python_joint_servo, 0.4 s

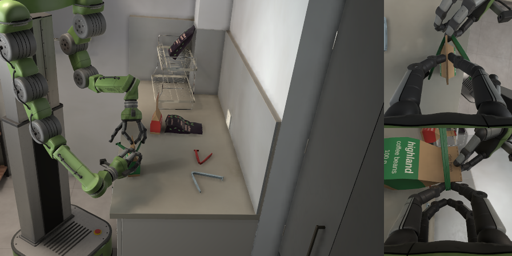R joints 6 20 -8 58 129 -115 -70, 492 13 134, 3 100 3, 3 -3 100, 5, tips 18 -10 146, 18 11 147, -18 4 144, -18 -8 145. L joints -8 -46 62 92 50 -102 84, 426 71 152, 34 -36 -87, -74 -67 -1, 0, tips 22 6 147, 18 -11 146, -18 -49 147, -18 94 136. Torso joints 843. Base. Camera 1336 -1136 1086, -40 78 -49, 86 50 9
right.servo_j([0.100, 0.356, -0.141, 1.006, 2.248, -2.016, -1.222])
right.gripper.move(0.005)
right.move_thumb(0.018, -0.010, 0.146)
right.move_index(0.018, 0.011, 0.147)
right.move_middle(-0.018, 0.004, 0.144)
right.move_ring(-0.018, -0.008, 0.145)
left.servo_j([-0.136, -0.805, 1.091, 1.597, 0.870, -1.774, 1.458])
left.gripper.move(0.000)
left.move_thumb(0.022, 0.006, 0.147)
left.move_index(0.018, -0.011, 0.146)
left.move_middle(-0.018, -0.049, 0.147)
left.move_ring(-0.018, 0.094, 0.136)
torso.move(0.843)
base.move(0.000, 0.000, 0.000)

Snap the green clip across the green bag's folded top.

right.servo_j([0.108, 0.160, -0.109, 1.229, 2.190, -1.765, -1.294])
right.gripper.move(0.000)
right.move_thumb(0.019, -0.003, 0.143)
right.move_index(0.019, 0.000, 0.142)
right.move_middle(-0.018, -0.001, 0.142)
right.move_ring(-0.018, -0.003, 0.142)
left.servo_j([-0.136, -0.804, 1.091, 1.596, 0.870, -1.774, 1.458])
left.move_thumb(0.022, 0.003, 0.146)
left.move_index(0.018, -0.006, 0.144)
